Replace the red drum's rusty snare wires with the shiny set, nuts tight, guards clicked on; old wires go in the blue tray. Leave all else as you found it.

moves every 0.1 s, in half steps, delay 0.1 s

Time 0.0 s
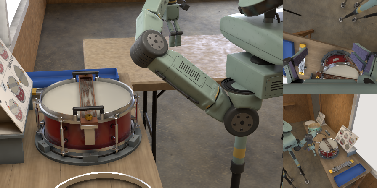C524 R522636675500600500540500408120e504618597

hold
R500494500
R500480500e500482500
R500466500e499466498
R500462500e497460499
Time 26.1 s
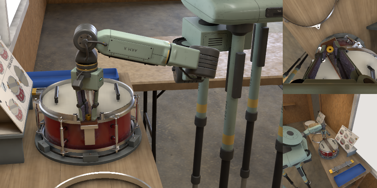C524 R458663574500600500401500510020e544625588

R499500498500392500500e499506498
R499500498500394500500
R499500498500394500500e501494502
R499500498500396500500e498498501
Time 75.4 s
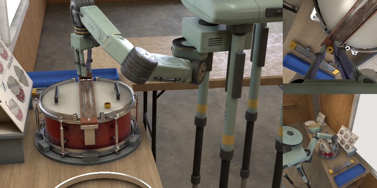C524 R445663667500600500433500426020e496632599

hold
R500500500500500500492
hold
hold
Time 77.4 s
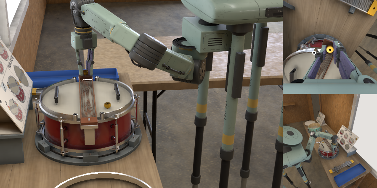C524 R445663667500600500578500563019e503621600

R503500501500394500500e502498499
R503500501500392500500e504494501
R500500500502394499500e502498499
R500500500500394500500e497508497
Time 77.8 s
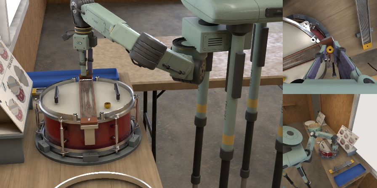C524 R445663667500600500508500600019e503620600

R500500500500392500500e500500500
R500500500500394500500e502498499
R500500500500396500500e497506497
R500500500500394500500e502500499
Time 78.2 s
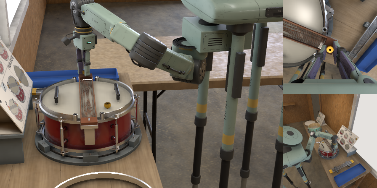C524 R445663667500600500426500567019e503621600

R500500500500390500500e503496501
R500502500500392500500e497506499
R500502500500396500500e504494501
R500502500500400500510
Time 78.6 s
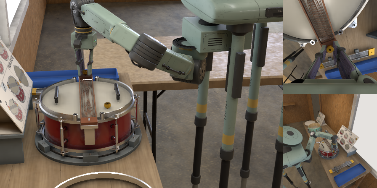C524 R445663667500600500400500493020e503620600

R500502500500438500507
R500500500500478500500
hold
R500500500500508500500
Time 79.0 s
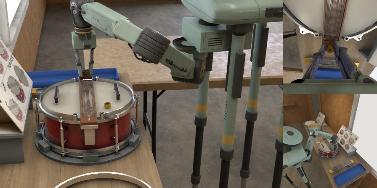C524 R445663667500600500403500474026e506616602

R500500500500546500500
R500500500500588500500e472548486
R500500500500604500500
R500500500500610500500
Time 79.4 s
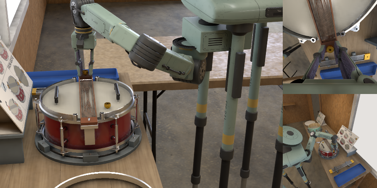C524 R445663667500600500404500529026e501624600

R500500500500608500500e480532496
R500500500500608500500e487518500
R500500500498608501500e498502501
R500500500500610500500e498502501
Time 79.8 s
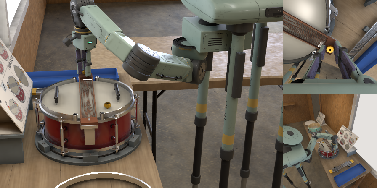C524 R445663667500600500457500590026e498629599

R500500500500610500500e500500500
R500500500500608500500e502500499
R500500500500610500500e497506499
R500500500500608500500e500500500
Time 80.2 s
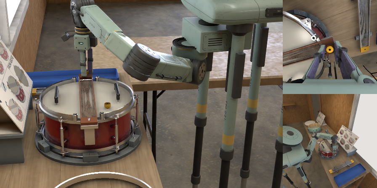C524 R445663667500600500538500592026e498630599

R500502500500606500500e504492501
R500500500500608500500e500500500
R500498500500608500500e502498499
R500500500500608500500e500500500
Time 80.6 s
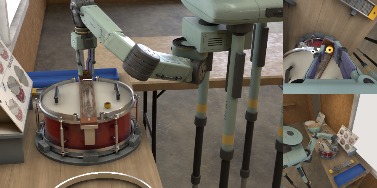C524 R445663667500600500597500525026e498629599

R500500500500610500500e501502497
R500500500500608500500e500500500
R500500500500610500500e497506499
R500500500500608500500e500500500
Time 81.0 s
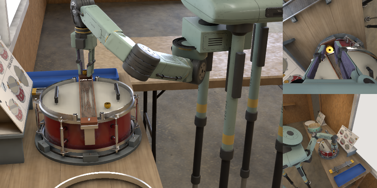C524 R445663667500600500589500454026e498630599

R500500500500608500500e504492501
R500500500500608500500e500500500
R500500500500610500500e500500500
R500500500500608500500e498502501
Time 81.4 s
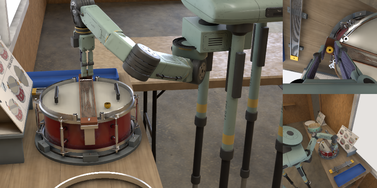C524 R445663667500600500527500404026e498629599

R500500500500610500500e498500501
R500500500500606500500
R500498500498596501500e487518500
R498496501500582500486e499498503
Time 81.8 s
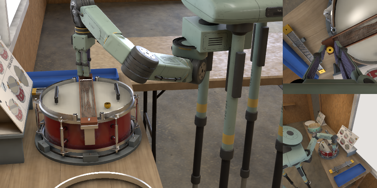C524 R445663667500600500450500413026e496632599

R500494500500546500500
R500498500500514500500
hold
hold
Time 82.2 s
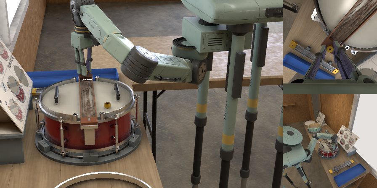C524 R445662667500600500433500426020e496631599

hold
R500500500500500500492
hold
hold
hold
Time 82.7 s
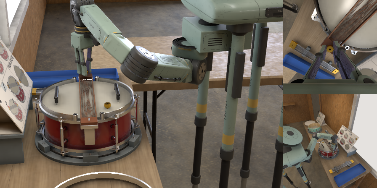C524 R445662667500600500433500425020e496631599

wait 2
R498500501500456500500
R498500501500410500500e528454503
R500500500500394500500
R500500500500390500500
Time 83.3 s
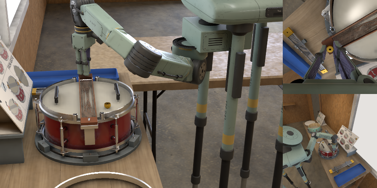C524 R445662667500600500480500402020e501624600

R500500500500392500500e515476506
R500500500500394500500e503496501
R500500500500392500500e498500501
R500500500500394500500e498502501
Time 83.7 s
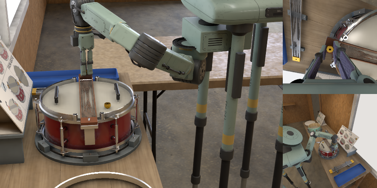C524 R445662667500600500559500419020e503620600

R500500500500394500500e498502501
R500500500500392500500e500500500
R500500500500394500500e500500500
R502502499500394500500e500500500
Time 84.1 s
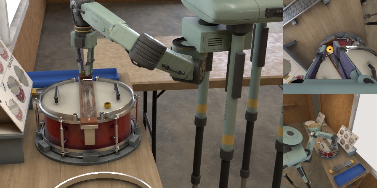C524 R445662667500600500599500486020e503621601

R502502499500392500500e500500500
R502502499500392500500e499502498
R502502499500392500500e499502498
R502502499500394500500e500500500
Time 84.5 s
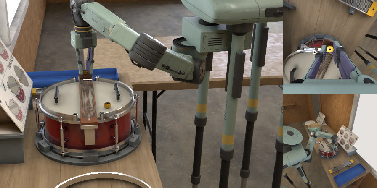C524 R445662667500600500578500563020e503621600

R502502499500394500500e500502500
R503502501500394500500e500502500
R503502501500394500500e504494501
R501502502500392500500e502498499
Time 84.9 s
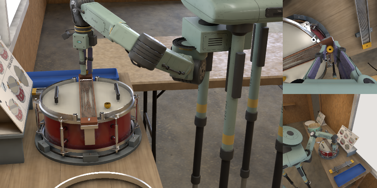C524 R445662667500600500507500600020e503620601

R501502502500394500500e497506499
R501502502500392500500e502498499
R501502502500392500500e502498499
R501502502500394500500e497506497
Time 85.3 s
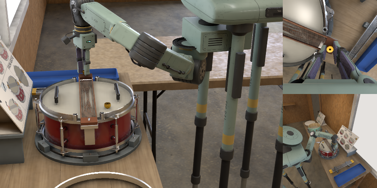C524 R445662667500600500433500574020e503620601

R501502502500392500500e502500499
R501502502500394500500e502500499
R501502502500392500500e509486503
R501502502500402500510e512480504
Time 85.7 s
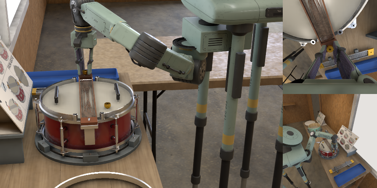C524 R445662667500600500400500501020e504619601

R499502503501440502507
R498502501500478500500
R500500500500496500500
R500500500500508500500
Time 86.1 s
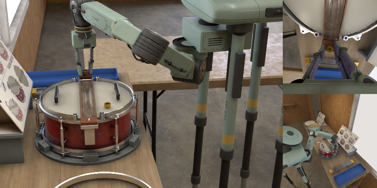C524 R445662667500600500403500474027e505617602

R500500500500544500500e484528491
R500500500500584500500
R500500500500600500500
R500500500500602500500
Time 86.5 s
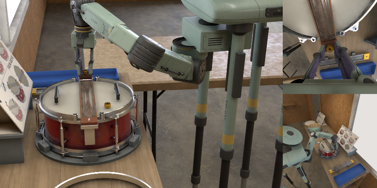C524 R445662667500600500404500527027e500625600

R500500500500602500500e478532499
R500502500500602500500e487518500
R500500500498604501500e498502501
R500500500498604501500e500500500
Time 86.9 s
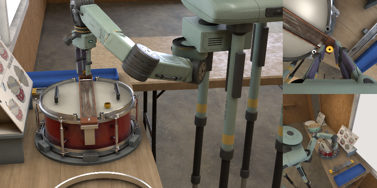C524 R445662667500600500450500587027e497629599

R500500500500606500500e500500500
R500500500500602500500e501496502
R500500500500602500500e500502500
R502500499500604500500e502498499
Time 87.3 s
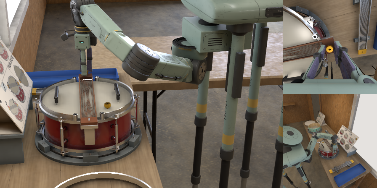C524 R445662667500600500527500596027e497629599

R500500500500606500500e500500500
R500500500500602500500e500500500
R500500500500604500500e502498499
R499500498500602500500e498502501
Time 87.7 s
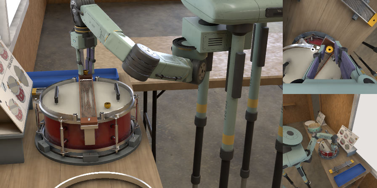C524 R445662667500600500588500547027e498629599

R500500500500602500500e499498503
R500500500500604500500e498502501
R500500500500604500500e500500500
R500502500500604500500e503496501
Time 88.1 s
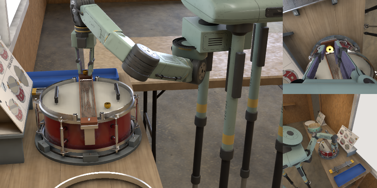C524 R445662667500600500596500470027e497630599

R500500500500604500500e498502501
R500500500500604500500e500498500
R500500500500602500500e500500500
R500500500500604500500e500500500
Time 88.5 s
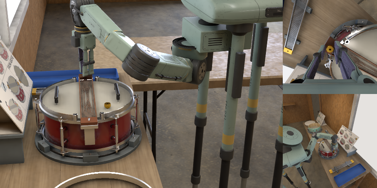C524 R445662667500600500537500407027e497629599

R500500500500604500500e502498499
R500500500500596500500e500500500
R500500500500560500500
hold
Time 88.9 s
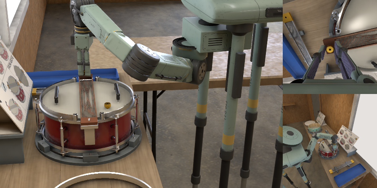C524 R445662667500600500483500402027e497630599

hold
R500500500500500500486
hold
hold
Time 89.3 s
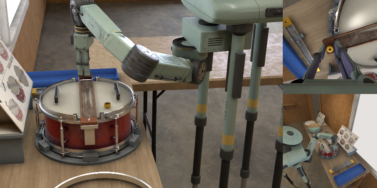C524 R445662667500600500481500402020e497630599

hold
R500500500
R500500500500500500492
hold
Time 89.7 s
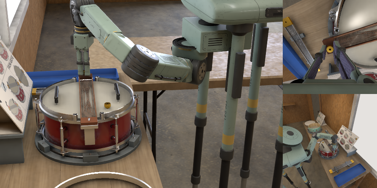C524 R445662667500600500481500402020e497630599

hold
R500500500498456501500
R500500500498412501500
R500500500500396500500e534446506
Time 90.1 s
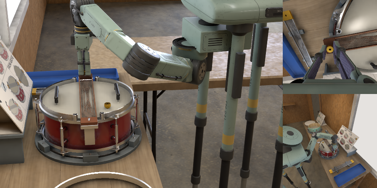C524 R445662667500600500515500401019e499626600

R500500500500398500500e523464505
R500500500500396500500e514480504
R500500500500398500500e503496501
R500500500500396500500e503496501
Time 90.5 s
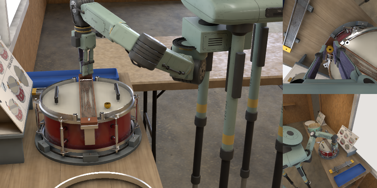C524 R445662667500600500586500448019e503621600

R500500500500394500500e502498499
R500500500500394500500e496506499
R500500500500396500500e499502498
R500500500500396500500e502498499
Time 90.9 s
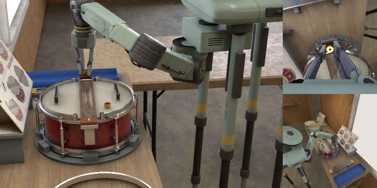C524 R445662667500600500599500515019e503621600

R502500499500396500500e500500500
R501500502500396500500e500502500
R501500502500398500500e498502501
R501500502500396500500e497504499
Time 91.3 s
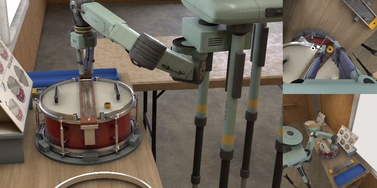C524 R445662667500600500559500581019e503621600

R501500502500396500500e504494501
R501500502500396500500e502498499
R501500502500396500500e497506497
R501500502500396500500e502498499
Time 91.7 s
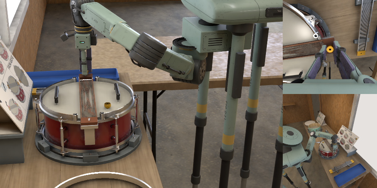C524 R445662667500600500483500599019e503621600

R501500502500396500500e500500500
R501500502500398500500e502498499
R500500500500396500500e502498499
R500502500500396500500e497506499
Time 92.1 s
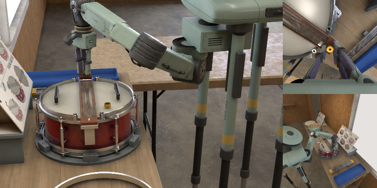C524 R445662667500600500413500550019e503620601

R500500500500402500500e503498501
R498498501500438500500
R498494501500480500500
R500494500
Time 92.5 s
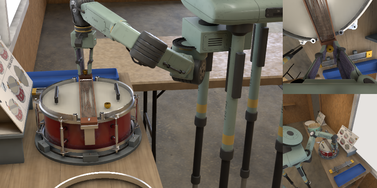C524 R445661667500600500401500514019e504619601

hold
hold
R500492500
R501486497
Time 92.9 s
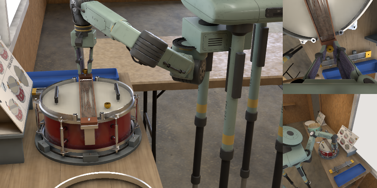C524 R445660667500600500401500514019e504618601

R511484488500496500500
R525484473500490500500
R539488453500484500500
R551496439500478500500
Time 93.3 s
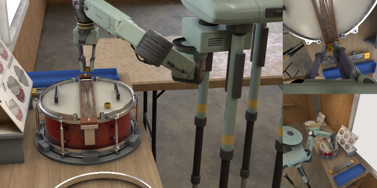C524 R450657661500600500400500507019e511617598

R559500432500476500500e580516461
R558504434499478498500
R547512444499480498500
R536522456499484498500
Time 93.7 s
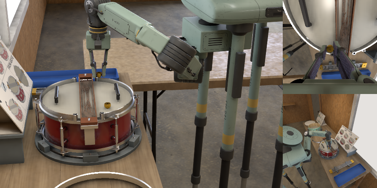C524 R463659646499600500401499488019e529621590

R520530477
R506536492
R500526500
R500514500
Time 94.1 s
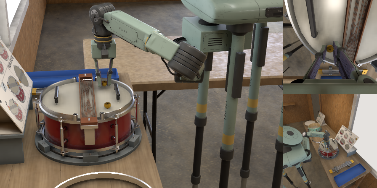C524 R465665644500600500401500487019e533624588

R500506500500498500500
hold
R500502500500500500500
hold
R500502500500500500512
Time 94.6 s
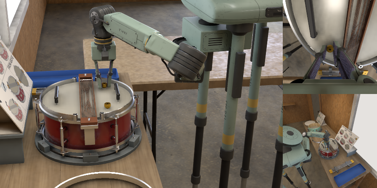C524 R465665644500600500401500486019e533624588

hold
hold
hold
R500498500
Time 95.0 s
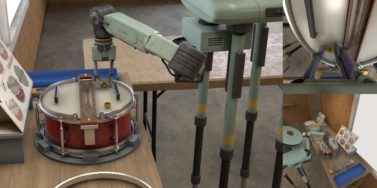C524 R465666644500600500401500486032e533624588

R500486500
R499472498500500500536
R496456493
R490450482
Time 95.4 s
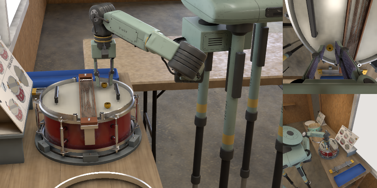C524 R464660643500600500401500486039e533622589

R475466456e494502500
R460484431
R453500415
R453508416
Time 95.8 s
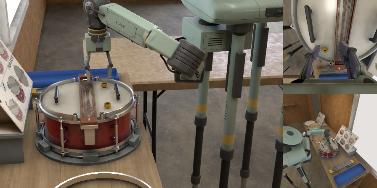C524 R458655632500600500401500486068e531624589

R465522438
R480536466
R493542485
R498540494
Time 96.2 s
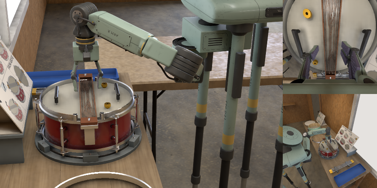C524 R452660621500600500401500486068e531628587

R499528498
R499516503
R501508502
hold
